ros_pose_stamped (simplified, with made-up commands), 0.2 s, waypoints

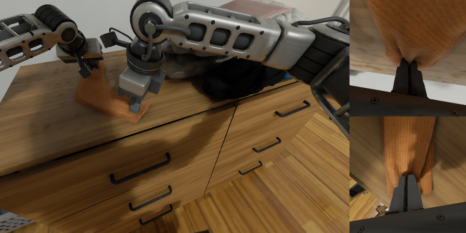R 429 31 266, 14 29 -95, 92 -40 1, 2. L 685 180 266, 65 1 -76, -3 100 -1, 2. Base. Camera 119 -14 524, 70 -12 -70, -17 -98 0
right_pose: {position: {x: 0.4290, y: 0.0314, z: 0.2661}, orientation: {x: -0.825, y: -0.541, z: -0.140, w: 0.087}}
right_gripper: {position: 0.0024}
left_pose: {position: {x: 0.6851, y: 0.1799, z: 0.2662}, orientation: {x: -0.015, y: 0.938, z: 0.002, w: 0.346}}
left_gripper: {position: 0.0024}
base: {forward: 0.0000, left: 0.0000, turn_left: 0.000}

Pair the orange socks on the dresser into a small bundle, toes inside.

right_pose: {position: {x: 0.4194, y: 0.0269, z: 0.2602}, orientation: {x: -0.782, y: -0.605, z: -0.117, w: 0.088}}
right_gripper: {position: 0.0000}
left_pose: {position: {x: 0.6509, y: 0.2148, z: 0.2615}, orientation: {x: -0.088, y: 0.941, z: 0.029, w: 0.324}}
left_gripper: {position: 0.0000}
